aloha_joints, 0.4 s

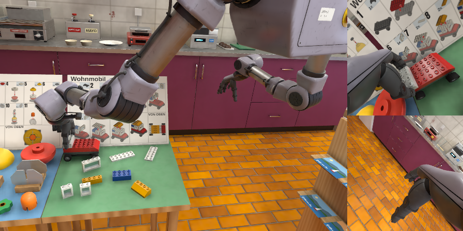R joints 1 9 101 8 -65 2, 494 -315 148, 0 0 -100, 100 0 0, 96, tips 15 -12 123, 26 105 124, 5 106 125, -16 106 122, -40 102 103. L joints 13 29 65 53 -52 -44, 509 467 65, 0 0 -100, -93 37 0, 57, tips 15 -8 124, 23 -80 125, 5 -80 124, -12 -43 55, -28 -41 51. Torso joints 563. Base. Camera -393 584 597, 76 -49 -43, -52 -85 7
[0.232, 0.499, 1.135, 0.925, -0.910, -0.760, 0.59, 0.015, -0.008, 0.124, 0.023, -0.080, 0.125, 0.005, -0.080, 0.124, -0.012, -0.043, 0.055, -0.028, -0.041, 0.051, 0.018, 0.149, 1.767, 0.133, -1.138, 0.032, 1.00, 0.015, -0.012, 0.123, 0.026, 0.105, 0.124, 0.005, 0.106, 0.125, -0.016, 0.106, 0.122, -0.040, 0.102, 0.103, 0.563, 0.000, 0.000, 0.000]

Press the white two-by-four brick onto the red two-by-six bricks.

[0.226, 0.492, 1.115, 0.927, -0.903, -0.775, 0.44, 0.017, -0.038, 0.119, 0.022, -0.066, 0.123, 0.005, -0.065, 0.121, -0.012, -0.043, 0.055, -0.028, -0.041, 0.051, 0.012, 0.155, 1.776, 0.136, -1.142, 0.034, 1.00, 0.015, -0.012, 0.123, 0.026, 0.105, 0.124, 0.005, 0.106, 0.125, -0.016, 0.106, 0.122, -0.040, 0.102, 0.103, 0.562, 0.000, 0.000, 0.000]
